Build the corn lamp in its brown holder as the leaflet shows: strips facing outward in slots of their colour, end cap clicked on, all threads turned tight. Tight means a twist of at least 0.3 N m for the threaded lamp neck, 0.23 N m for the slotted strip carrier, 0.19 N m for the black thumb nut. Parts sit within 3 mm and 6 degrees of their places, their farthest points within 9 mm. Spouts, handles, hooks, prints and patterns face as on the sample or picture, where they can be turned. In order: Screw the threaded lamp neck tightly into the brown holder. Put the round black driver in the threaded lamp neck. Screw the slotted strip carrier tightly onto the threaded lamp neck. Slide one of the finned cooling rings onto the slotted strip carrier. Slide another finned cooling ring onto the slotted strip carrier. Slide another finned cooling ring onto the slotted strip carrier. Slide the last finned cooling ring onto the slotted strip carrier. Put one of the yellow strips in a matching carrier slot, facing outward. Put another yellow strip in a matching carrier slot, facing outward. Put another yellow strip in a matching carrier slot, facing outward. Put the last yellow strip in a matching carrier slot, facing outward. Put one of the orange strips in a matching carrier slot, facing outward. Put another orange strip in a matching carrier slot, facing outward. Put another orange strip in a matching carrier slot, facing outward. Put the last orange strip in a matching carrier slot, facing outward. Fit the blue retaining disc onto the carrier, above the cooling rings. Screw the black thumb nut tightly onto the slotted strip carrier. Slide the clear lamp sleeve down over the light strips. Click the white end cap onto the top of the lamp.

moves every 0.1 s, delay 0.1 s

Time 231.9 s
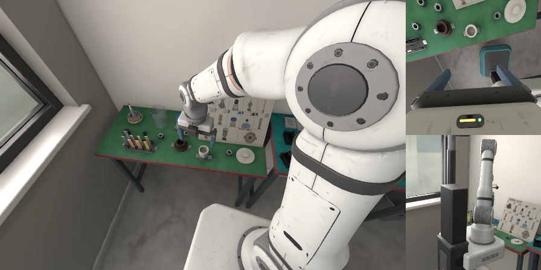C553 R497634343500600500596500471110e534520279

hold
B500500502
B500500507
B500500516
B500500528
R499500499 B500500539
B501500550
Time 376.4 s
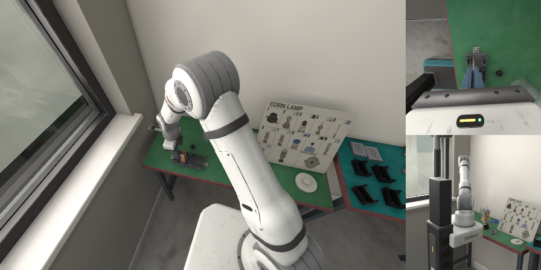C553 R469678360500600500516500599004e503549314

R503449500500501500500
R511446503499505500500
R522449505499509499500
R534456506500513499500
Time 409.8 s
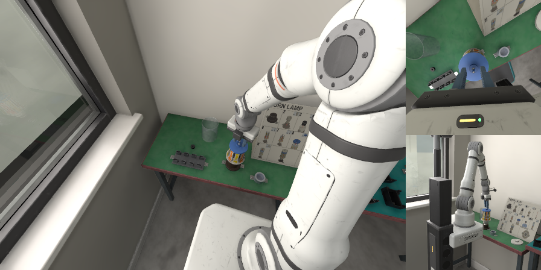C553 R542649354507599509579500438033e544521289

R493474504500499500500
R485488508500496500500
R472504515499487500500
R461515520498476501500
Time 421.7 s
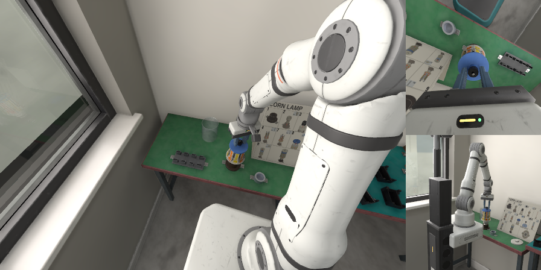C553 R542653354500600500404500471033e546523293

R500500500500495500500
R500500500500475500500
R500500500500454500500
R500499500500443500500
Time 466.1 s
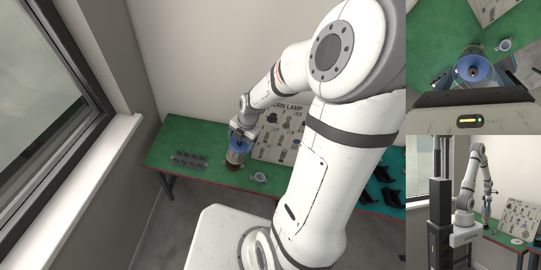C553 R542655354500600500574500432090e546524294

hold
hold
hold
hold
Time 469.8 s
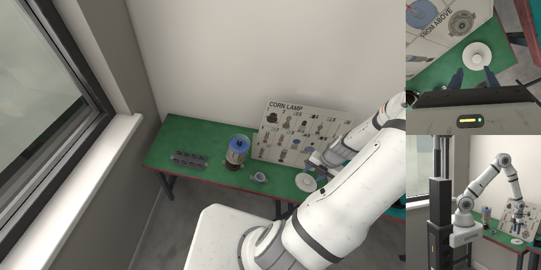C553 R625684329500600499574500433048e595540301

R506527498
R501514499
hold
hold
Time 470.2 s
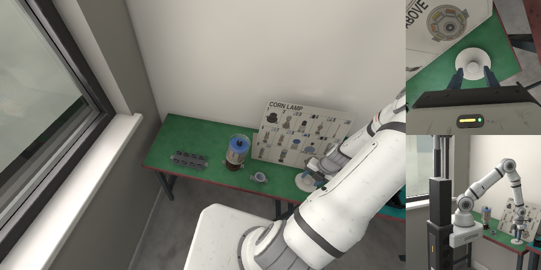C553 R628693329500600499574500432048e602548305

hold
R500506501
R500512501
R500515501
R500513500
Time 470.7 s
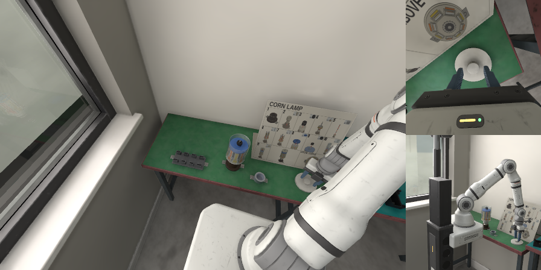C553 R628696329500600499574499433048e603550307

R499508500
hold
R500500500
R500500499500500500460
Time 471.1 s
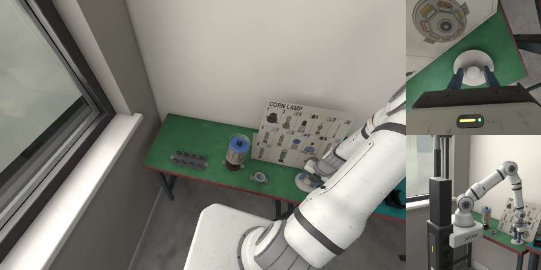C553 R628699329500600499574499433048e605553308

R500500499500500500460
R500500500500500500460
R500499500500500500460
R500500500500500500465
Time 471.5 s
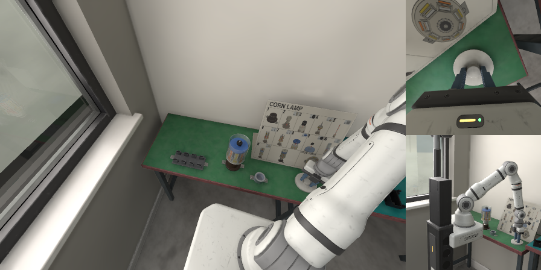C553 R628699329500600499574499433032e605553308

hold
R500500500
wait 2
R499488500
R498474501
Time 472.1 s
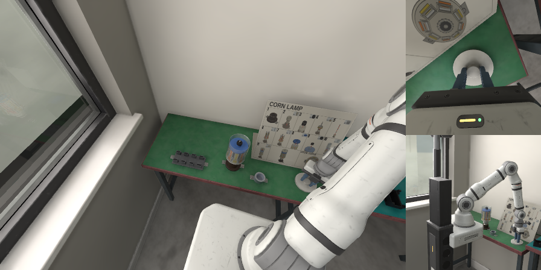C553 R628699329500600499574499433031e605553308

R492460502
R485453504
R477452507
R471454509
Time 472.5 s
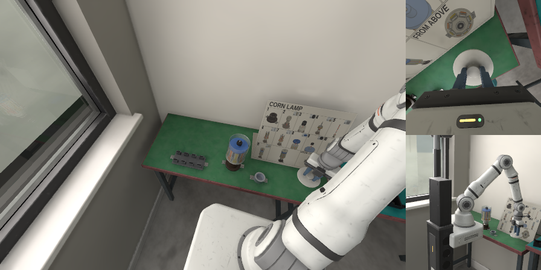C553 R624683330501600500574499433031e597542303

R465459510
R462462511
R458466512
R457468512501500501500
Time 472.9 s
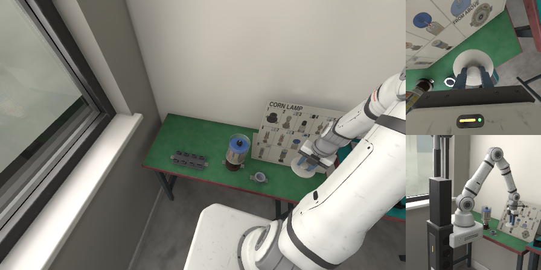C553 R609666334501600499574499433031e581530296

R455470513
R454472513
R453474514
R453475514
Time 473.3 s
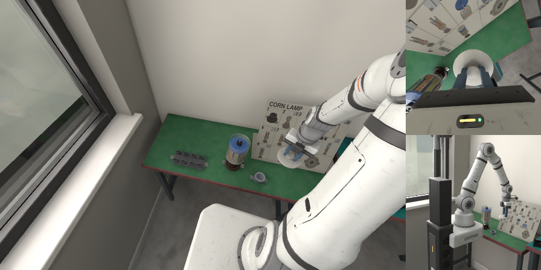C553 R591654340501600500574499432031e566523289

R452476514
R452477515
R451479515
R451480515
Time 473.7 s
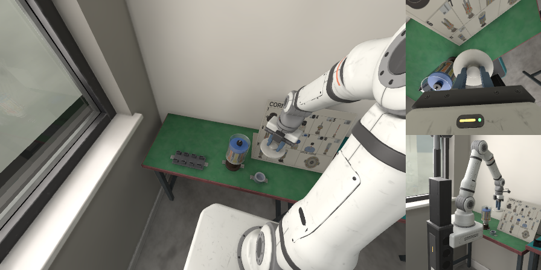C553 R572644345501600500574499432031e556520283

R450481515500500501500
R450483515
R454487514
R461492513
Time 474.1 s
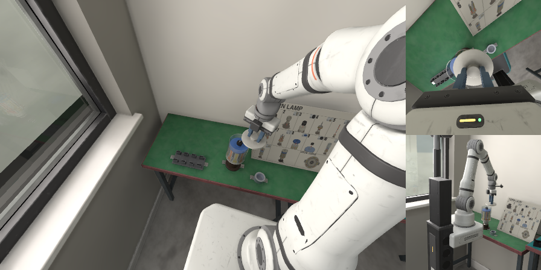C553 R551637351501600500574499432031e550519280

R474503509
R486513505
R496520501
R499520500
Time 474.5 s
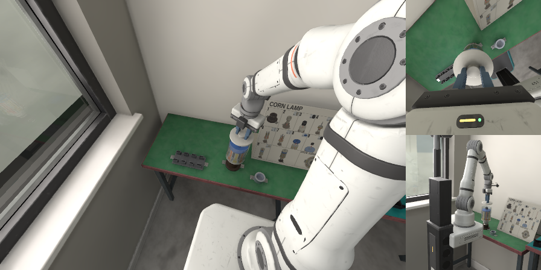C553 R542639354500600500574500432031e546519283

R500514500
hold
hold
hold
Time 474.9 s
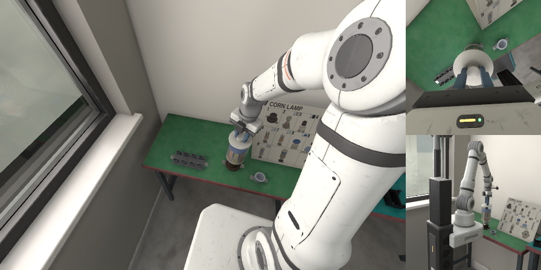C553 R542644354500600500574500432031e546521287

R500502499
R501504499
R501508499
R500511500
